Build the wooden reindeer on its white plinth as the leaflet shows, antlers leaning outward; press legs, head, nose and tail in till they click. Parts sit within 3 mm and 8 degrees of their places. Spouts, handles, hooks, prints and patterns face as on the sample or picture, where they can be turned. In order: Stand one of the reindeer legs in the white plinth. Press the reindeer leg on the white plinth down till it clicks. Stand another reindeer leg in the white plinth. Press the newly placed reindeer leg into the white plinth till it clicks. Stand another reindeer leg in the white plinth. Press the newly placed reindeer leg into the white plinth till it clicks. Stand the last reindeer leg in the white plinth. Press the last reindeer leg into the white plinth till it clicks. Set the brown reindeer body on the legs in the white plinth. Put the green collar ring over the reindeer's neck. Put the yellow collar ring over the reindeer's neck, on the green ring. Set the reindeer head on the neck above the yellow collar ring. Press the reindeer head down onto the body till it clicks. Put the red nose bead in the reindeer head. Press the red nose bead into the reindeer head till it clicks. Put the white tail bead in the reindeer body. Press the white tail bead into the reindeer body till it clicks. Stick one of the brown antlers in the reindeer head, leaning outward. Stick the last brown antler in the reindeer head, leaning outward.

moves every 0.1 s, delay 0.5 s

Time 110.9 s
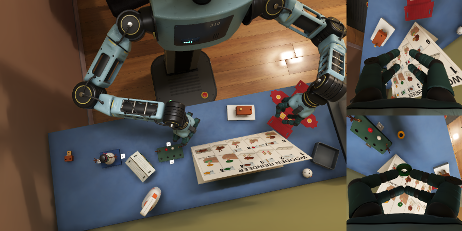C580 R518744276528595484551500586018t519483609i519517609m481506608r481493608e429705304 L608728290481596480567497426017t518517631i519484631m481483631r481516631e646708364

hold
R504500503
R511500506500499500500
R523501510500498500500
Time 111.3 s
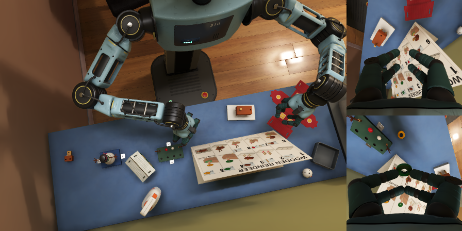C580 R518744275528595484551499586018t519483609i519517609m481506608r481493608e429706304 L608728289481596480567497426017t518517631i519484631m481483631r481516631e646708364

R533502514499497501500
R544503519499496501500
R551505522499495500500
R555506524499495500500
